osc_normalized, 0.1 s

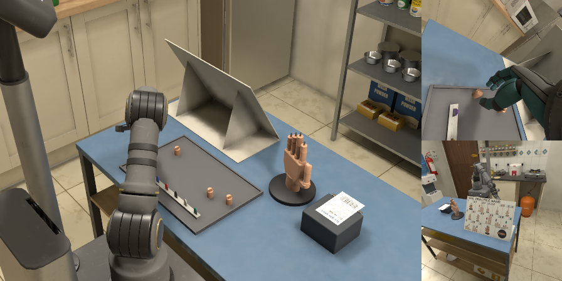R 394 452 70, 0 0 -100, 65 76 0, 28, tips 13 19 104, 20 59 105, 5 60 105. Base. Camera -356 -737 1111, 52 61 -59, 76 -65 0

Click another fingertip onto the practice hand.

[0.004, 0.015, -0.030, 0.000, 0.000, 0.000, 0.31, 0.000, 0.000, 0.000, 0.000, 0.000, 0.000, 0.000, 0.000, 0.000, 0.000, 0.000, 0.000]
